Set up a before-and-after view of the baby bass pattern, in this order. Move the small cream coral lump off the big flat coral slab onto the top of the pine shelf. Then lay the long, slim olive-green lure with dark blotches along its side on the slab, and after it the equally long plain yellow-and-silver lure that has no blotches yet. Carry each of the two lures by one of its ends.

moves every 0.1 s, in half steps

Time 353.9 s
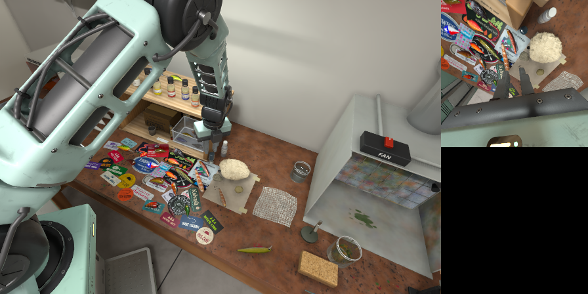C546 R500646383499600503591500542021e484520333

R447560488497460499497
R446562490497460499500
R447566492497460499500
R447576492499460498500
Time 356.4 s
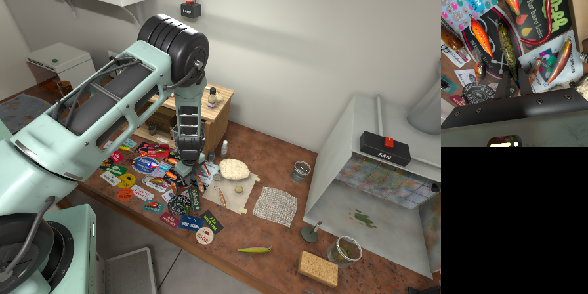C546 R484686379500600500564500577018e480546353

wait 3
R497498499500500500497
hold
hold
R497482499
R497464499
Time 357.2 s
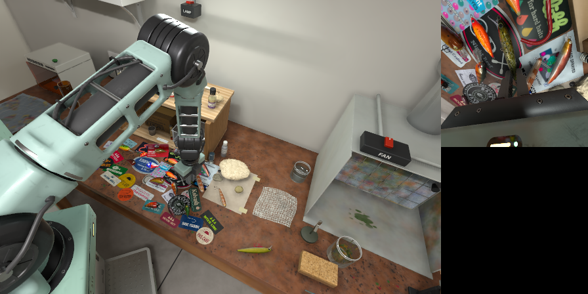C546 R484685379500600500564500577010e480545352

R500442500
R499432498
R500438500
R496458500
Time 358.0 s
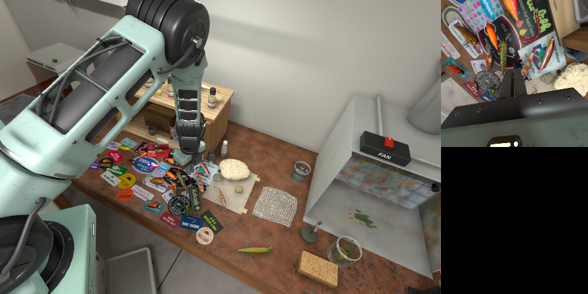C546 R484671379500600500564500577005e480533347

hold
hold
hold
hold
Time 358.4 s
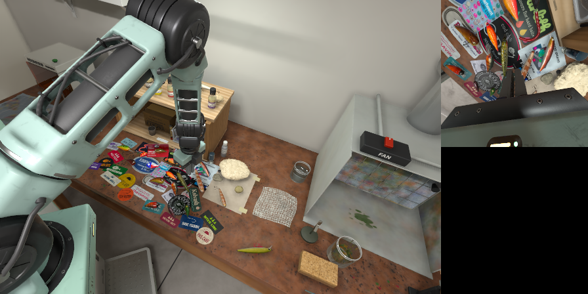C546 R484671379500600500564500577005e480533347

hold
R496504486500506500519
R493512475500512500500
R492522462500522500500
R494530459499530498500
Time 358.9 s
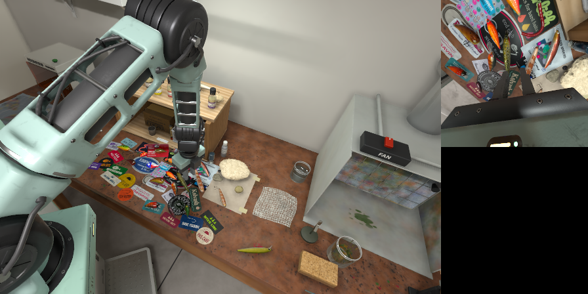C546 R483673375499600500570500572024e479534347

R492540462499534498500
R492546471499532498500
R495542483500522500500
R497536493
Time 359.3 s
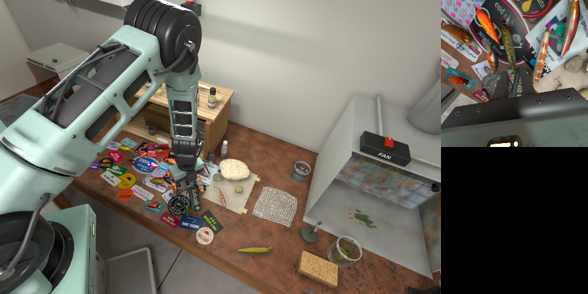C546 R482682369500600500583500556024e477539352

R499526498
R498520501
R497512499
hold
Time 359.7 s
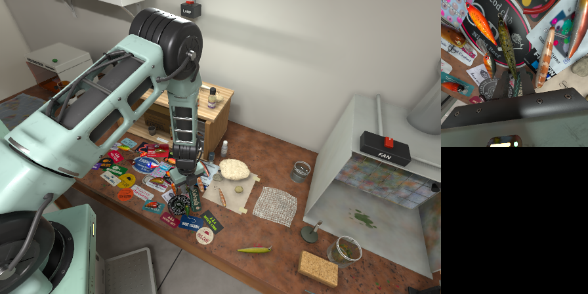C546 R482686369500600500583500555024e477543354

hold
R500500500500500500485
hold
hold
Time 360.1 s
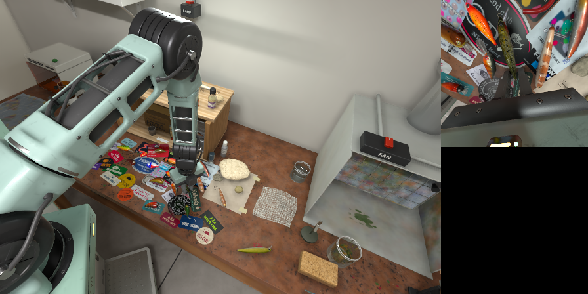C546 R483686369500600500583500555010e477543354

R497502499
hold
R497500499500500500497
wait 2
R497484499
R497466499
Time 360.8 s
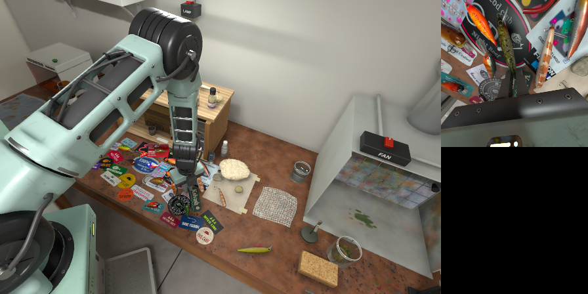C546 R482685369500600500583500555009e477543354

R498442501
R497432499
R500438500
R499456498
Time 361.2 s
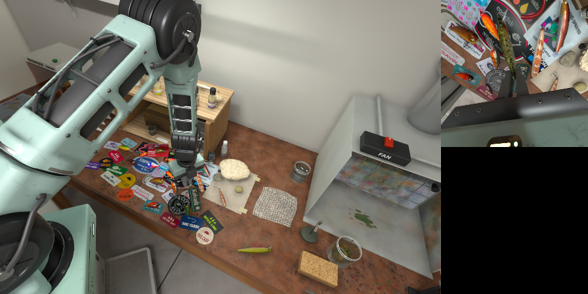C546 R483674369500600500583500555009e476532349

R497478499
R497492499
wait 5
R500500500
hold
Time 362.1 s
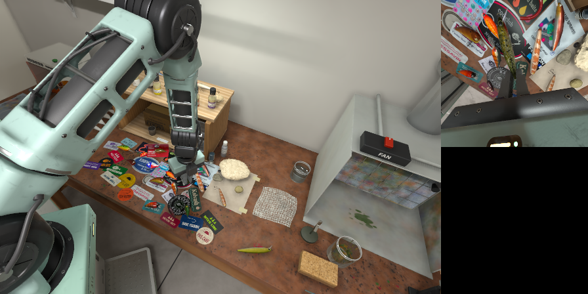C546 R483671369500600500583500555009e476530347

hold
hold
R513492495500504500500
R529484487500510500500
R548478484500520500500
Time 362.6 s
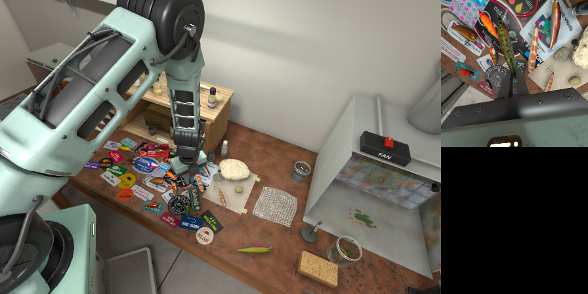C546 R485670368500600500585500553009e479529345

R555476485500530500500
R560478488500538500500
R560480492500540500500
R561484500500540500500
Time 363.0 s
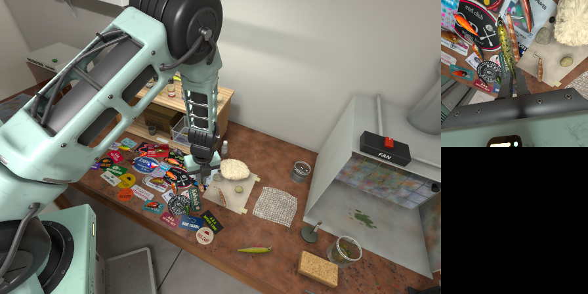C546 R497666366500600500595500532009e485527338

R560486507500540500500
R557492517500540500500
R552496526499540498500
R550502535499540498500
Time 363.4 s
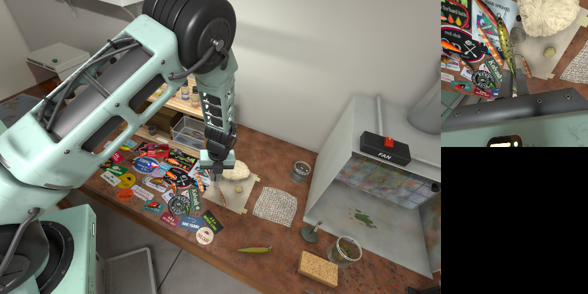C546 R509665368500600500600500505009e489529336

R546506541501540497500
R543510545502540499500
R539514546500540500500
R540524548500536500500
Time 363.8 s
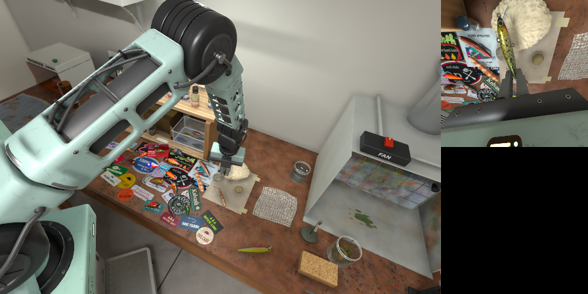C546 R517667377500600500598500478009e491536339

R537538545500532500500
R527548532502520499500
R515552520
R505542507
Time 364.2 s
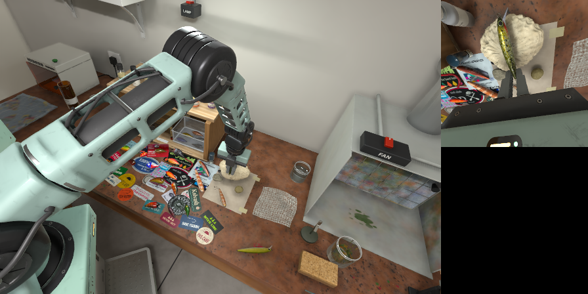C546 R523675384500600500593500464009e492548344

R501530502
R497514499
R497504499
hold
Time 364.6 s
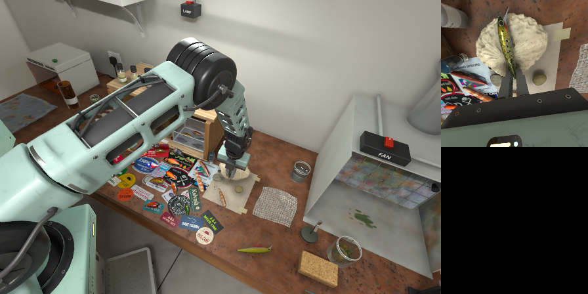C546 R524680384500600500593500464009e493552344

hold
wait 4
R498496501500500500509
hold
hold
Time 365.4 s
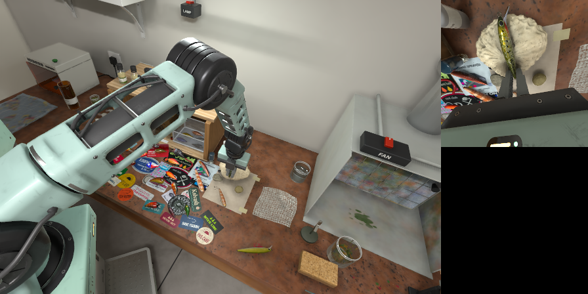C546 R524679384500600500593500464009e493551344

R497498499
hold
hold
R497490499
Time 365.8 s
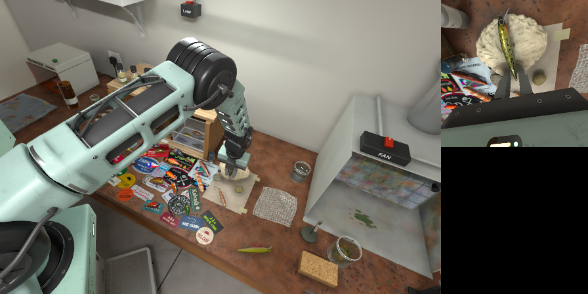C546 R524679384500600500593500464018e493551344

R497474499
R503456486500504500500
R513446460500508500500
R526452433500518500526
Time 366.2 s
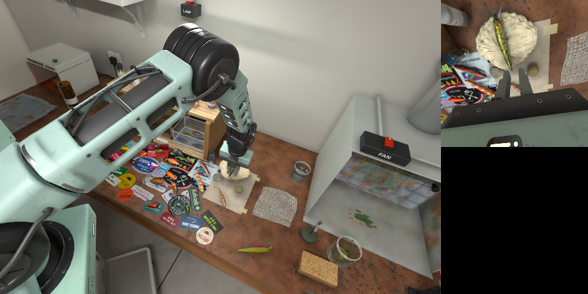C546 R525671380500600500592500461018e493545342

R532472412498528501500
R533488403498536501500
R535494398500540500500
R535494398500542500500
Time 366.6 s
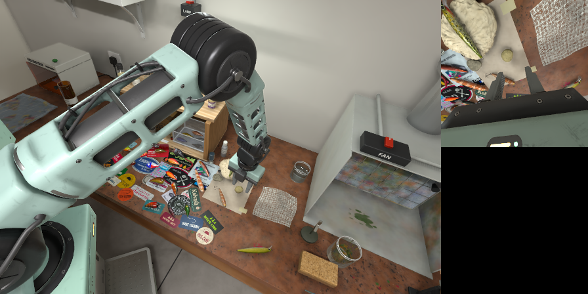C546 R532669361500600500580500439044e498538333

R535494398500542500500
R534494401500540500500
R534494401500540500500
R534494401500540500500
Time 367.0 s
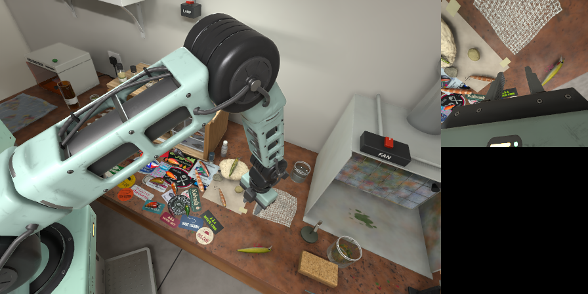C546 R540668341500600500560501420044e503535322

R535492398499540498500
R535496398497540499500
R534504401498540501500
R531522411500534500500
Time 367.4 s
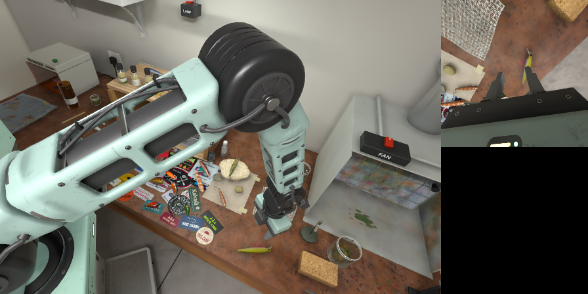C546 R547668322500600500536500407044e508534311

R525542431500524500500
R512550458500512500500
R504542483
R500524496
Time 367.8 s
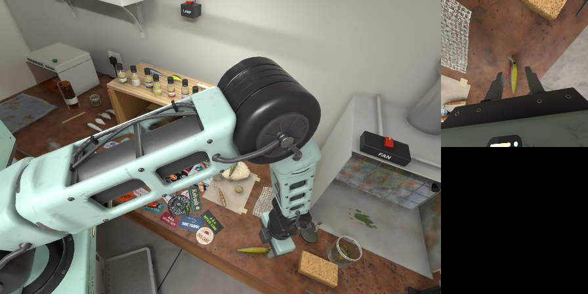C546 R550677314500600500528500404044e514541306

R498510501
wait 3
R497498499
R498498501
R503506503
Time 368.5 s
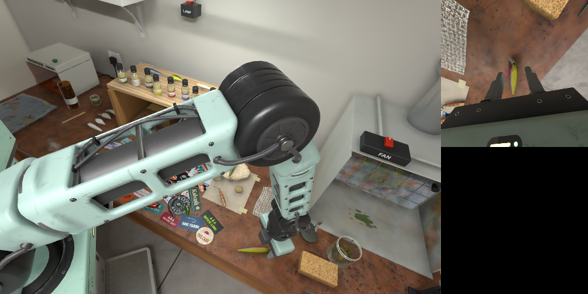C546 R550678314500600500528500404044e514542306

R510514504
R512522503
R510526502
R505526502
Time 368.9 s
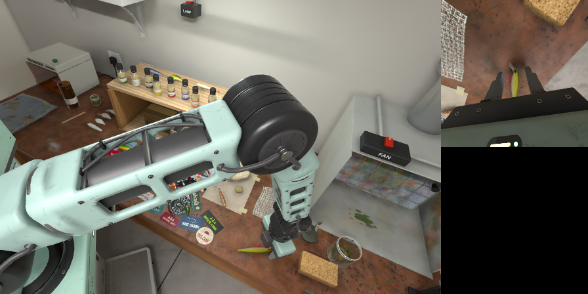C546 R553683315499600500528500404044e516547306

R501520502
R498510501
R498502501
hold
R498498501500500500466
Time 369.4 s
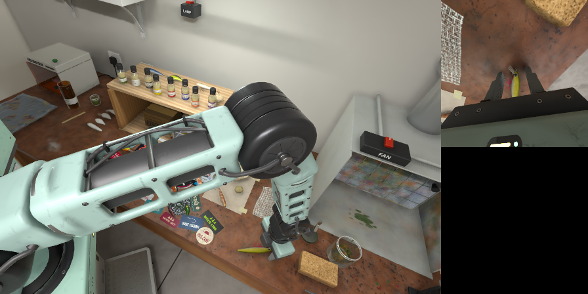C546 R553685315500600500528500404044e517549306

hold
hold
hold
hold
hold
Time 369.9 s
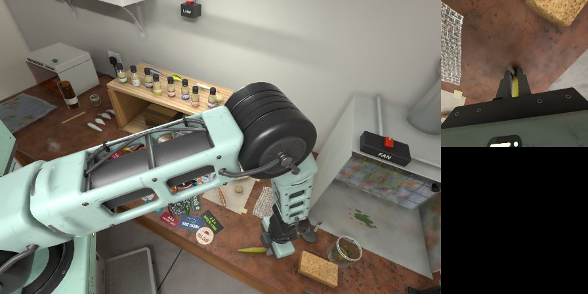C546 R553685315500600500528500404014e517550306

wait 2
R497480499
R497462499
R500440500
R498432501
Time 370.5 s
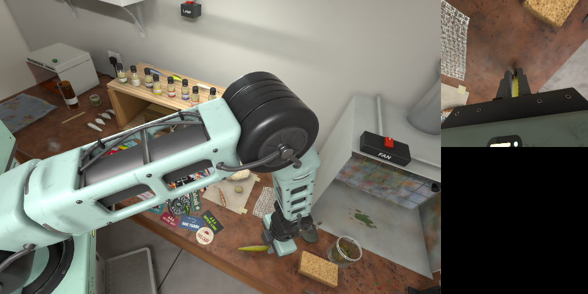C546 R553679315500600500528500404014e515544306

R498438501
R498456501
R498478501
hold
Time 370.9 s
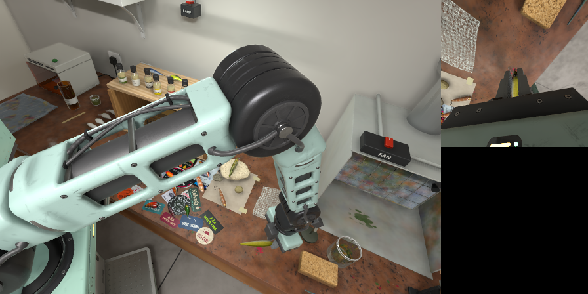C546 R553670315500600500528500404014e512537305

hold
hold
R494494518
R491490541500496500500
R487484573500486500500
